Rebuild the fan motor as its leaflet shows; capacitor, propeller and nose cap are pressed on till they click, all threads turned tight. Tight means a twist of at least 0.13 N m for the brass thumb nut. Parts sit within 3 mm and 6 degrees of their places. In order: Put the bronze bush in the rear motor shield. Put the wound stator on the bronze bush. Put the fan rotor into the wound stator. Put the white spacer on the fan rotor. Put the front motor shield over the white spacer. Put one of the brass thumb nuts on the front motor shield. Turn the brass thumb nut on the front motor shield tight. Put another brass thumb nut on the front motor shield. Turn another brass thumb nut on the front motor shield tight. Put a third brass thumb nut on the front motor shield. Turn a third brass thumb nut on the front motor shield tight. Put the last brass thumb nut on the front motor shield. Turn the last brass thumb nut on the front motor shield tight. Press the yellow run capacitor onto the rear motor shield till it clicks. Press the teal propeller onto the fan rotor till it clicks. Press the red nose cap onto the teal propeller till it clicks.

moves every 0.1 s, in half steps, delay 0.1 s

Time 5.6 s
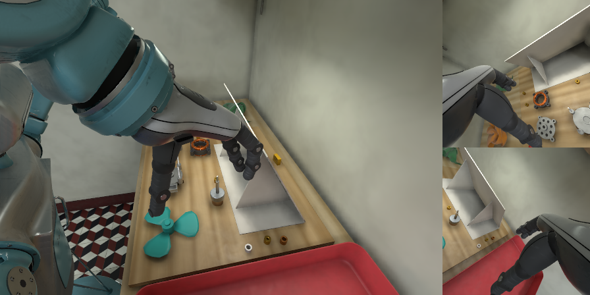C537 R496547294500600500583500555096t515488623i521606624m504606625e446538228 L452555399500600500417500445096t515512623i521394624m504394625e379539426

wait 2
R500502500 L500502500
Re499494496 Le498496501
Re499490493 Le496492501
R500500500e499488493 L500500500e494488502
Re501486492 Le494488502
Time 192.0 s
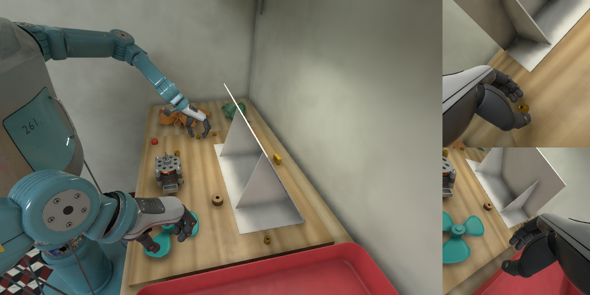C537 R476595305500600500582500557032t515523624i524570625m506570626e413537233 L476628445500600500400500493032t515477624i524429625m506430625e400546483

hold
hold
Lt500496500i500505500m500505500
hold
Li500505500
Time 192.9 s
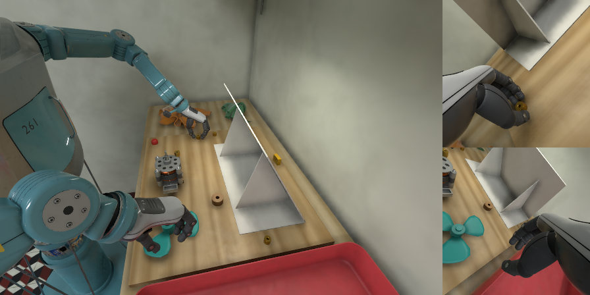C537 R476595305500600500582500557032t515523624i524570625m506570626e413537233 L476629445500600500400500493020t515472624i524437625m506437625e400546482

Lt500497500i500505500m500505500
Lt500497500i500505500m500505500
Lt500501500i500506500m500500499
Li500506500m500499500
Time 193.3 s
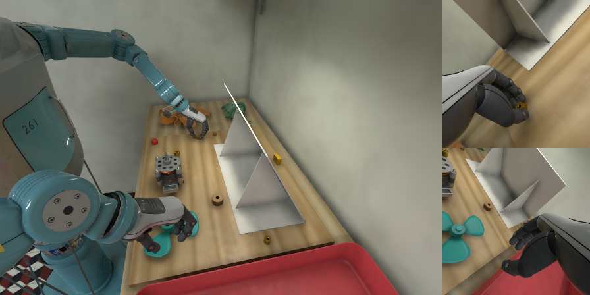C537 R476595304500600500582500557032t515523624i524570625m506570626e413537233 L476629445500600500400500493013t516470624i524443626m506442626e400546482

Lt500498499i499501499m500502499
Lt500492498i499501499m500505499
Lt500493499i499501499
L495494488
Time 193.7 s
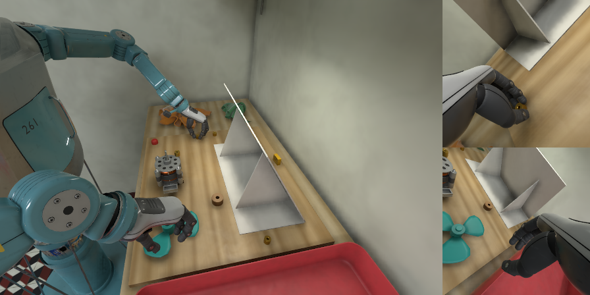C537 R476595304500600500582500557032t515523624i524570625m506570626e413537233 L476629445500600500400500493011t516469624i524446625m506442625e400546482

L489482470i499502499
L482468446500498500500t500494499i499502499
L477458428t500492498i499502499m499505498
L475452416500498500500
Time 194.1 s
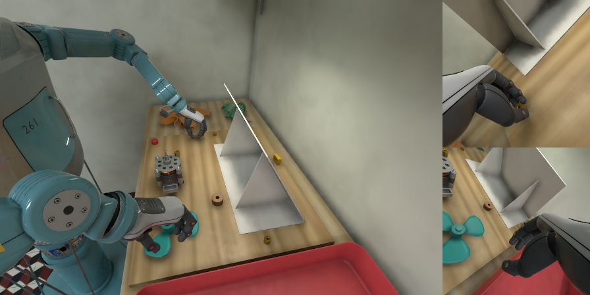C537 R476595305500600500582500557032t515523624i524570625m506570626e413537233 L474625439500600500400500492009t516469624i523446625m507442626e401546482

L472450413t500490497i500503499m500506497e533488477
L472452413501496502500t500490497i500504499m500507497e540482473
L470452414t500489496i499504498e544488465
L472450413498498501500m499508496e544488462
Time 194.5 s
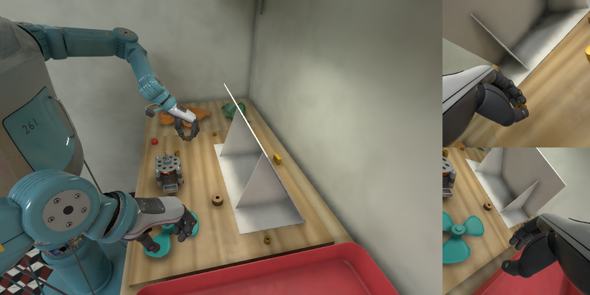C537 R476595305500600500582500557032t515523624i524570625m506570626e413537233 L468615420500600500400500490008t516468624i524447625m507442626e407543478

L470450414498498501500t500488496i499504498m499509496e546486455
L470452414t499489497i500503499e549486447
L472452413500498500500t499491498i500502500m500508497e551486440
L472450413500498500500t499489498i500502500e550486433
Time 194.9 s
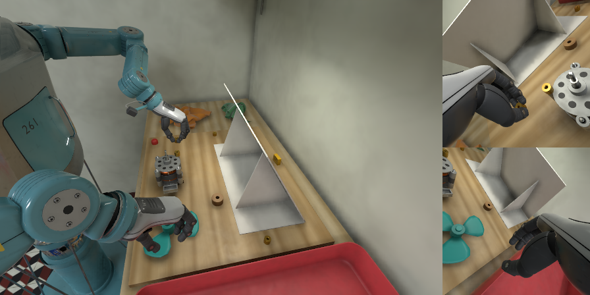C537 R476595305501600500582500557032t515523624i524570625m506570626e413537233 L462604402500600500401500489007t516467624i523448624m506443625e417541468

L472450413500498500500t499488497i499503499m500509496e548484427
L470458414500498500500e544484419
L470468414501498502500t499489497i499502499
L477492425501498502500t499488496i499502499
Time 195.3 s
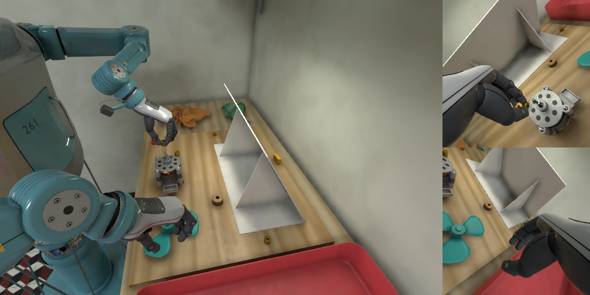C537 R476595305500600500582500557032t515523624i524570625m506570626e413537233 L456594383500600500401500487007t516467624i523448624m506442626e427537453

L484528445500498500500t499489497
L488550468t499488496m499510495
L494554487t499490497i500502500m499509496
L499540496t499492497i500501500m500508496
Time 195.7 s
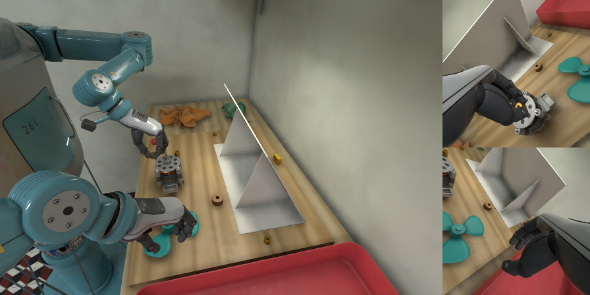C537 R476595304500600500582500557032t515523624i524570625m506570626e413537233 L452598371500600500401500485007t515467624i523448624m506442626e432541440

hold
L500504500
hold
hold
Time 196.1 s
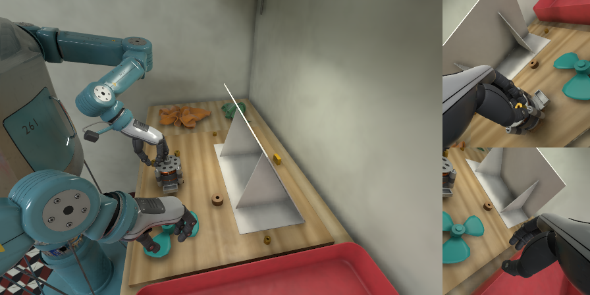C537 R476595305500600500582500557032t515523624i524570625m506570626e413537233 L452603370500600500401500486008t515468624i523448625m507442626e431545439

L504508499i500499500e500496497
L507516496
L506516495
L503514497
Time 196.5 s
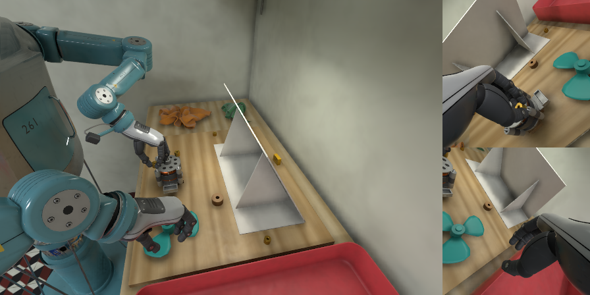C537 R476595304501600500582500557032t515523624i524570625m506570626e413537233 L452605370500600500401500486008t515468624i523447625m507442626e431544439

L502512499
L500512500
hold
hold
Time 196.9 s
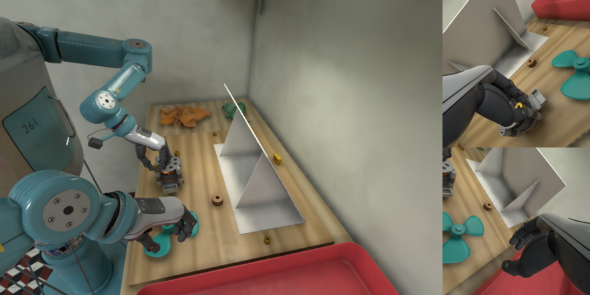C537 R476595305500600500582500557032t515523624i524570625m506570626e413537233 L453608370500600500401500486008t515468624i523447625m507442626e431546438

Lt499489497i500502499m499509496
Li500502500
L500502500500506500500
L500502500500542500500
L500502500498580501500t500487496m499510495e486468566
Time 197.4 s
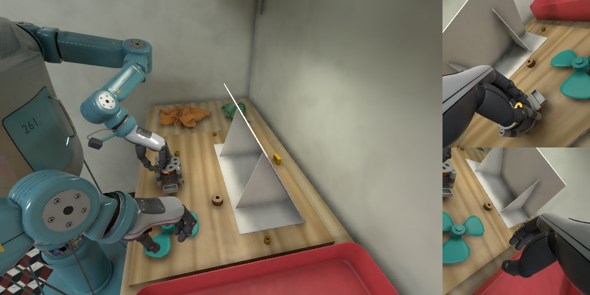C537 R476595304500600500582500557032t515523624i524570625m506570626e413537233 L453608369500600500400500491008t515468624i524448625m507443625e431546439

L500502500498598501500
L500502500500602500500e477458568
L500502500500604500500m499509496
L501502502500600500500e491432521
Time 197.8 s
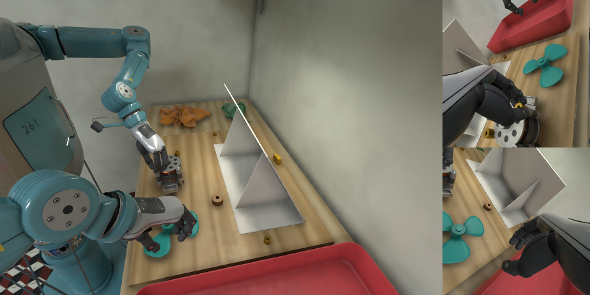C537 R476595305501600500582500557032t515523624i524570625m506570626e413537233 L452608369500600501419499558007t516468624i524448625m507443625e427539452

L503502500497580500500
L503500500497558500500
L504500502500546500500
L507500499500542500500t497487496e505480482
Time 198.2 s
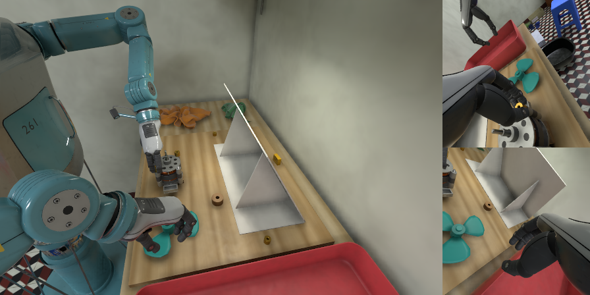C537 R476595305500600500582500557032t515523624i524570625m506570626e413537233 L452608370499600500460500592007t517468624i524448625m507444625e427525453

L507502499500544497500e499540511
L506502500499554498500e495588525
L506502500500562500500e495598515
L506502500500568500500t495486496
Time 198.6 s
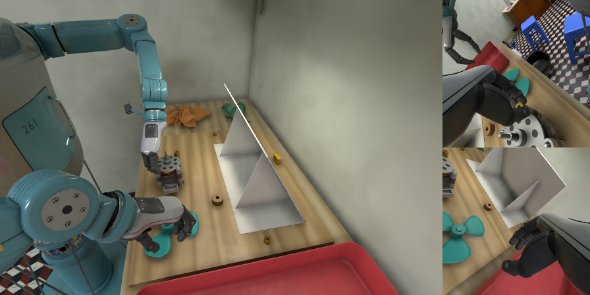C537 R476595305501600500582500557032t515523624i524570625m506570626e413537233 L452608369500600500495500600007t518468624i524447625m507444625e427531454

L506502500500582500500
L507502499500596500500
L506502498500604500500e527524413
L505500496497594500500t494488496i499503498
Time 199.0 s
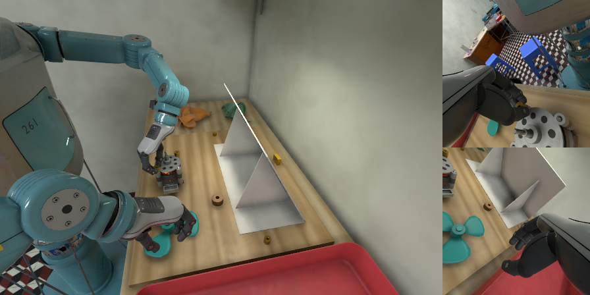C537 R476595305501600500582500557032t515523624i524570625m506570626e413537233 L452608370500600501555499584007t518467624i524446626m507443625e429544447

L505500496497558500500
hold
L504500499502504499500
hold
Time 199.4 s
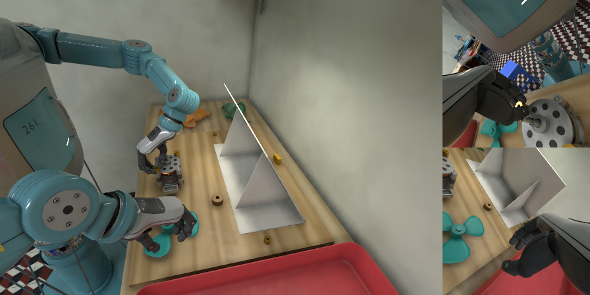C537 R476595305501600500582500557032t515523624i524570625m506570626e413537233 L452608370500600499580501559007t517466624i524446625m507442625e432546435

Lt496492497i499502499m499507497
L503500497500498500500t499498499i500501500m500502499
Lt500501500i500499500m500499500
L503500497500498500500t500502500i500499500
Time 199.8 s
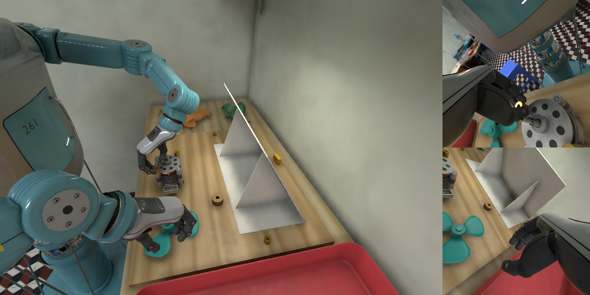C537 R476595305501600500582500557032t515523624i524570625m506570626e413537233 L452608370500600500580500560009t517467624i524445625m507441626e432546435

L503500497502488499500t499502500i500498500m500498500
L503500497502454499500t499502500i500498500m500498500e490492543
L502500499500420500500t499504500i500493500m500495500
L501500502499404498500t498504500i500492499e476480582
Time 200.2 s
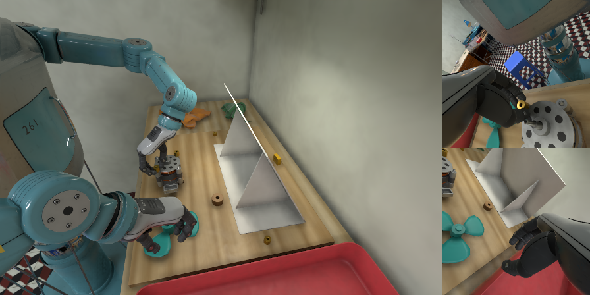C537 R476595304500600500582500557032t515523624i524570625m506570626e413537233 L453608369500600501557499582016t517471624i525441625m507438626e430545443

L501500502499404498500t498504500i499492500
L500498500497416500500t498500500i499497500e482458550
L499500498498428501500t499498500e493440525
L500500500500436500500
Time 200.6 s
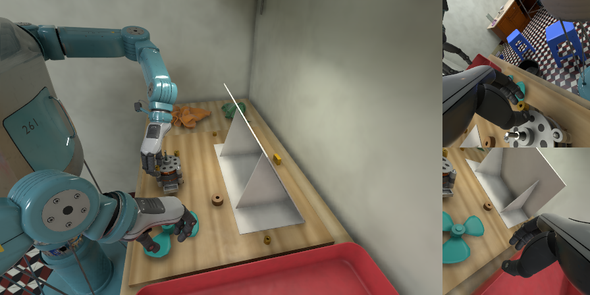C537 R476595304500600500582500557032t515523624i524570625m506570626e413537233 L453608369500600501504499600024t515474624i524434625m507435626e427539453

L500500500498442501500t500498500e502424490
L497498500498450501500
L497500500498454501500
L497500500498452501500
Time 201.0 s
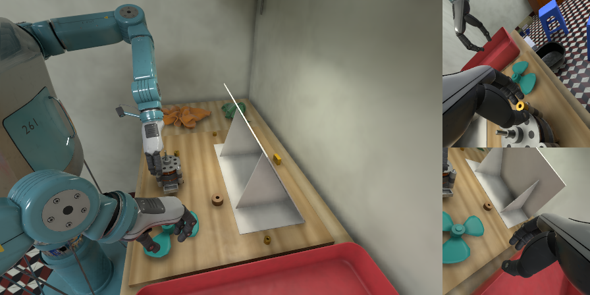C537 R476595304500600500582500557032t515523624i524570625m506570626e413537233 L453608370500600501465499594021t515471624i524435625m507435626e427524452

L500502500500434500500
L503500500502412499500
L504498499500402497500e509562479
L503498500499400498500
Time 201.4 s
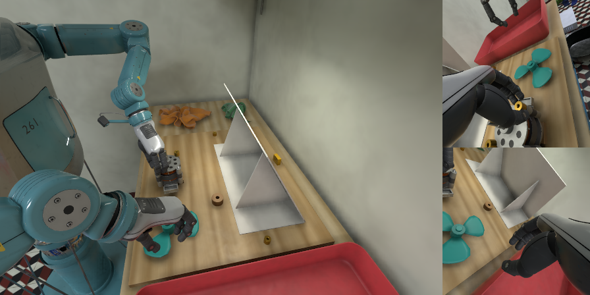C537 R476595305500600500582500557032t515523624i524570625m506570626e413537233 L452608370499600501422499562021t515471624i524435625m507435626e426535455

L502500499500400500500e523540435
L500500500502400499500
L500500500502400499500
L500500500503406500500e513538417
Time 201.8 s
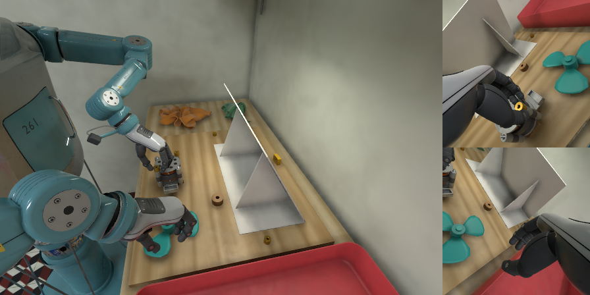C537 R476595304500600500582500557032t515523624i524570625m506570626e413537233 L453608369500600499400500494021t515471624i524435625m507435626e430544443

L498500501503438500500
L498500501503476500500
L498502501
hold
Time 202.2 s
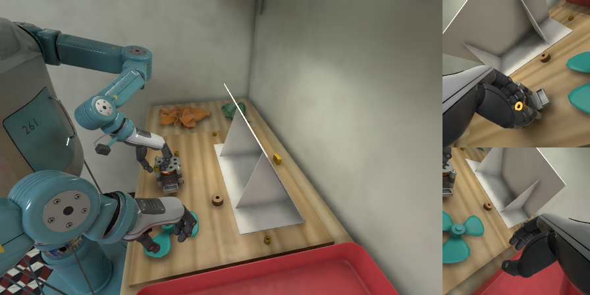C537 R476595304500600500582500557032t515523624i524570625m506570626e413537233 L453608370500600500409500458021t515471624i524435625m507435626e432550432

hold
hold
Lt500496500i500504500m500506499
L500500500500502500500
Lt500496500i500504500m500506500
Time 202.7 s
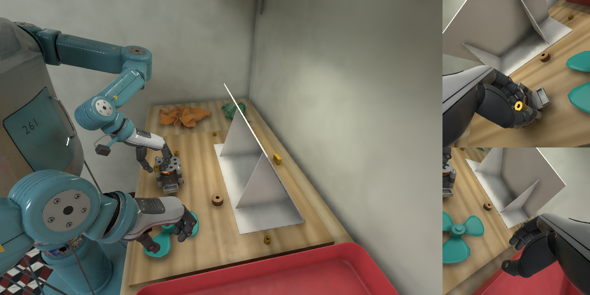C537 R476595305500600500582500557032t515523624i524570625m506570626e413537233 L453608370500600500409500459020t515471624i524436625m507436626e432550431

L500500500500502500500t500496500i500504500m499500500
L500500500500502500500t500501500i500504500m500499500
L500500500500504500500i500504500
Li500505500
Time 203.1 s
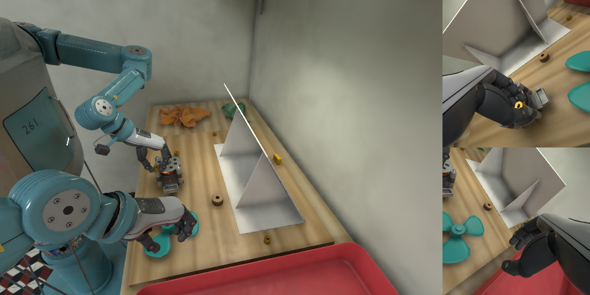C537 R476595304500600500582500557032t515523624i524570625m506570626e413537233 L453608370500600500408500460013t515468625i524441625m506439626e432550432

L500500500500502500500i500505500
L500500500500502500500i500505500
L500500500500510500500t500496499i499501499m500502499
L500502500498548501500t500492498i499502498m499504498
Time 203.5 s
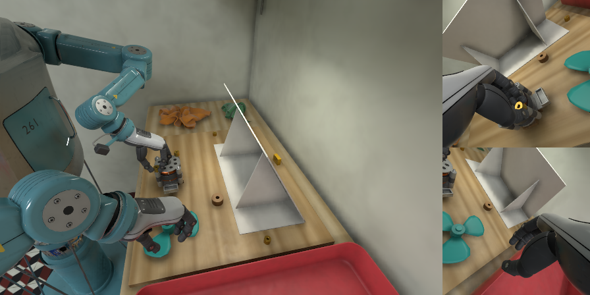C537 R476595304500600500582500557032t515523624i524570625m506570626e413537233 L453608370500600500408500462013t515469624i524445626m507439625e432549432

L500502500498588501500t500493499e489462576
L498500501500608500500t500494499m500503499
L500498503500612500500t499493498i499502499e476452585
L501500502500612500500t499492497i499503499m500503499
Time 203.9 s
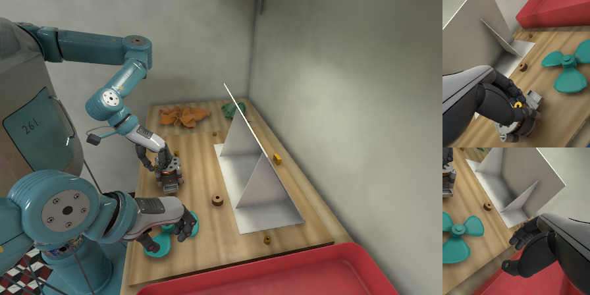C537 R476595304501600500582499557032t515523624i524570625m506570626e413537233 L453608369499600500401499515009t517467624i524446624m506441624e430543445

L503500503500608500500t498491497i499504499m500504499e483440547
L504498502497584500500t498490497
L506498500497556500500t498489497i499505499m500505498
L506500500497544500500e504446486
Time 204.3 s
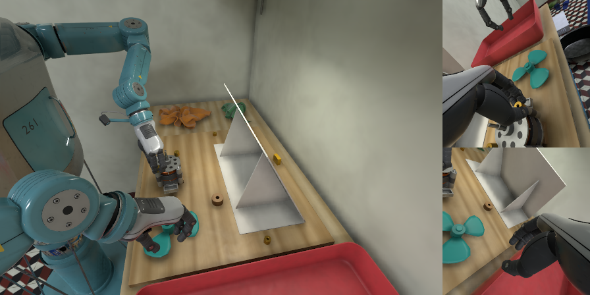C537 R476595305500600500582500557032t515523624i524570625m506570626e413537233 L452608369500600501437499578008t517466624i523446625m506441625e426532455

L506500500500542500500
L506498500500542500500i499503498
L508498501500542500500e504484486
L510498499500542497500
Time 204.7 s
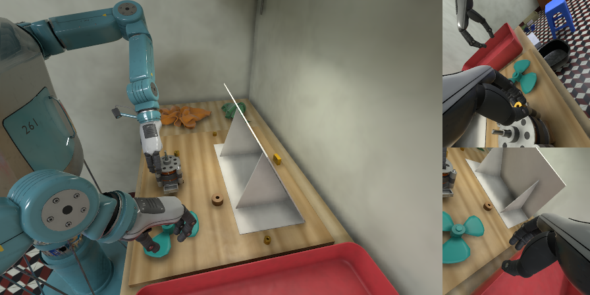C537 R476595304501600500582500557032t515523624i524570625m506570626e413537233 L452608370499600501465499594007t517466624i523447625m506441624e427520450

L507500499499542498500t496488496e495574528
L506500498499542498500e494582524
L507498499500544500500e497576508
L509500498500558500500
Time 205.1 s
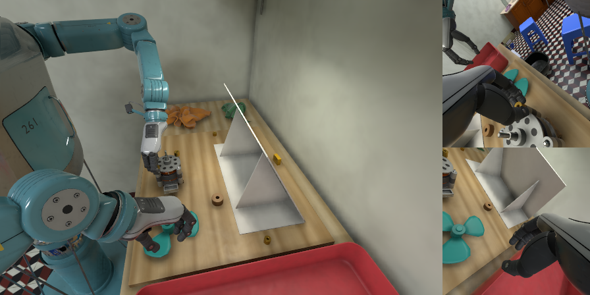C537 R476595305501600500582500557032t515523624i524570625m506570626e413537233 L452608370500600501495499600008t518466624i523446624m506442624e427532454

L509500498500582500500
L507498496497600500500t494489496i500504499
L506500495497608500500e528524407
L505498493497590500500
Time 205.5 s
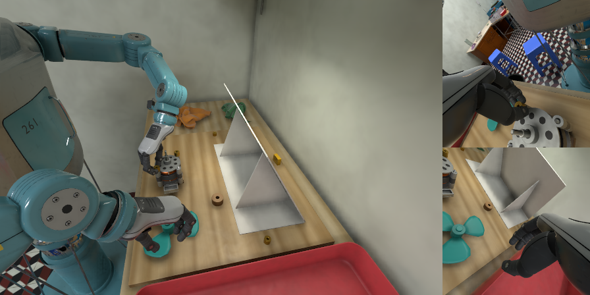C537 R476595305501600500582500557032t515523624i524570625m506570626e413537233 L452608370500600501549499587008t518466624i523446625m506441624e429544446

R502502499 L503498492500548500500
L503498492500516500500
hold
hold
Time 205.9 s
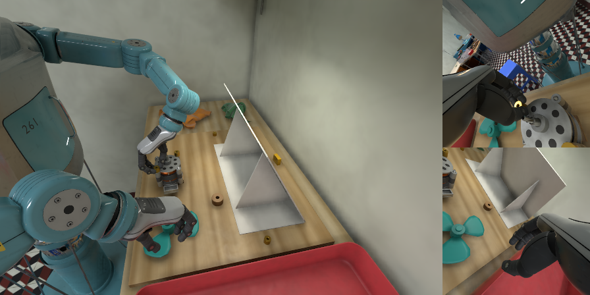C537 R476595305500600500582500557032t515523624i524570625m506570626e413537233 L452608370500600500580500559007t517466624i524446625m507441625e432545435

L503498495499498498500t497494498i499502499m500503499
Lt500499500i500501500m500501500
L503498495500496500500t500501500i500499500m500499500
L503498495500490500500t500502500i500498500m500499500
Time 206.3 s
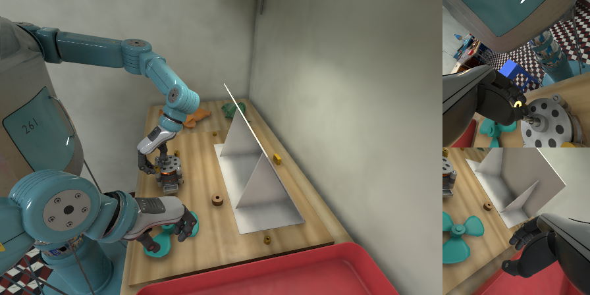C537 R476595305500600500582500557032t515523624i524570625m506570626e413537233 L452608370500600500580500560008t517466624i524446625m507440625e432545435

L503500495500458500500t499502500i500498500m500498500
L502500496500422500500t499503500i500497500m500497500e484490570
L502498499499404498500t499503500i500498500
L500498500499404498500i499498499
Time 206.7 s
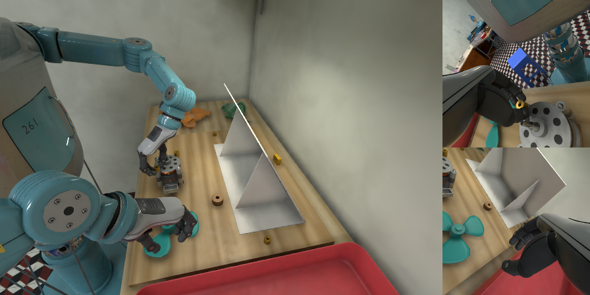C537 R476595304500600500582500557032t515523624i524570625m506570626e413537233 L453608370500600501559499581015t517470624i525442625m507438625e430544443

L500498500498414501500e481458551
L500500500498428501500t500499499e493438525
L500500500500434500500t500498500
L500500500500442500500e504424486
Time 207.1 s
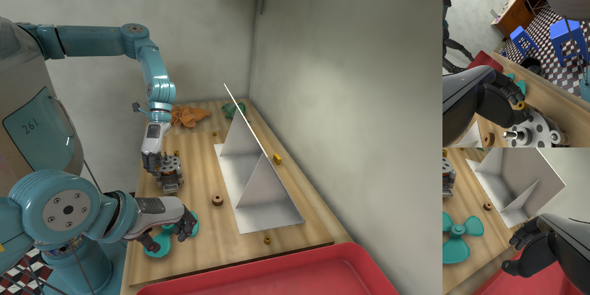C537 R476595305501600500582500557032t515523624i524570625m506570626e413537233 L453608370500600501499499600018t516471624i524440624m507436625e427535454

L499498498498450501500
L497500500498454501500
L499500498498454501500
L500500500500438500500
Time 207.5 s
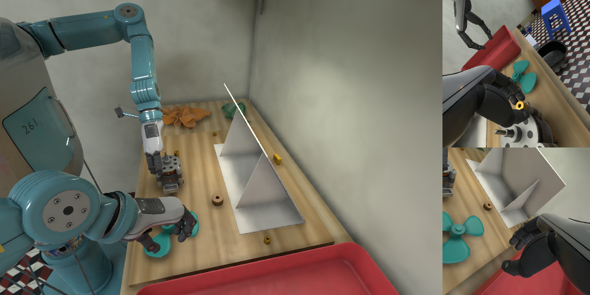C537 R476595304500600500582500557032t515523624i524570625m506570626e413537233 L452608370500600501462499592017t516470624i524440624m507436625e427524452

L503500500502418499500
L504498499500404497500e507566486
L503498500499400498500
L502498499499400498500e521544439
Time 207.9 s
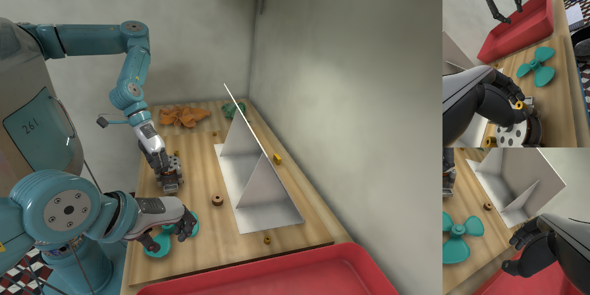C537 R476595305500600500582500557032t515523624i524570625m506570626e413537233 L453608370499600501419499558017t516470624i524440624m507436625e427537454

L500500500502400499500
L500500500502400499500e520538416
L500502500503402500500t501499499
L498502501503430500500
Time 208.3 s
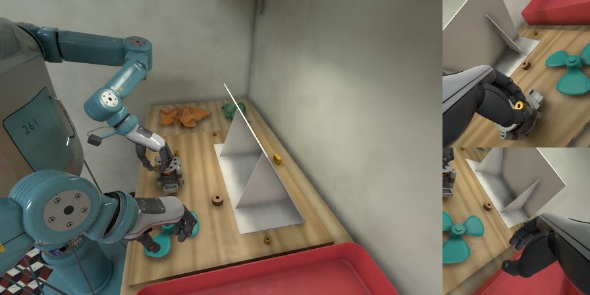C537 R476595305500600500582500557032t515523624i524570625m506570626e413537233 L453608370500600499401500488017t516470624i524440624m507436625e431546440

L497502500503470500500
hold
hold
L500500500t498502501i500498501m500501500
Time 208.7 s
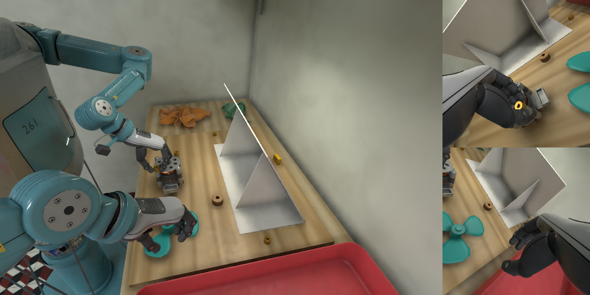C537 R476595305500600500582500557032t515523624i524570625m506570626e413537233 L453608370500600500409500458016t517469623i524440624m507436625e432550432

Lt498498501i500502501m500505500
L500500500500502500500
L500500500500504500500t500496500i500505500m500505500
Li500506500m499500500
L500500500500502500500t500500499i500505500
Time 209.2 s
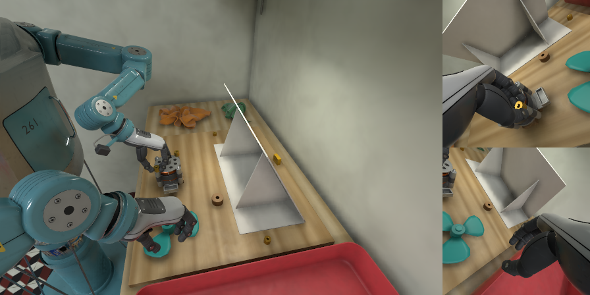C537 R476595305500600500582500557032t515523624i524570625m506570626e413537233 L453608370500600500408500460013t515468624i524442625m507440626e432550432

L500500500500504500500i500506500
Lt500496499i499501499m500504499
L500500500500502500500t501490498i498503498m500506498
L500500500500510500500t501491498m500505498
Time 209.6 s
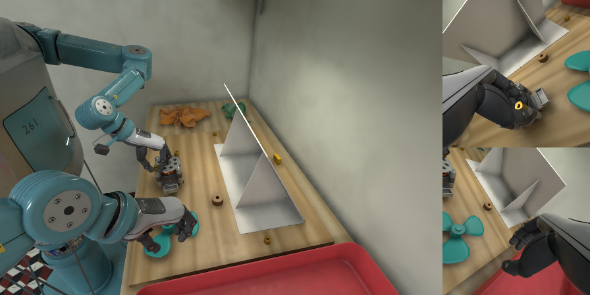C537 R476595305500600500582500557032t515523624i524570625m506570626e413537233 L453608370500600500408500462011t515469624i525446626m506440625e432550432

L500500500498548501500t501491498e497474540
L501500502498588501500i499504498
L500500503500606500500t500490497i499505498e481454588
L500500500500610500500t500489497m500504498
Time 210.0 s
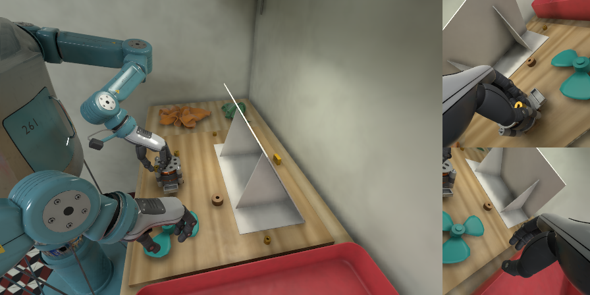C537 R476595304500600500582500557032t515523624i524570625m506570626e413537233 L453608370500600500400500495009t516467624i523445625m506441625e431545441

L500500500500612500500t499488496i499506498m500505498e475452572
L501500502498608501500t499487496
L501500502498584501500e491446521
L503500500497556500500
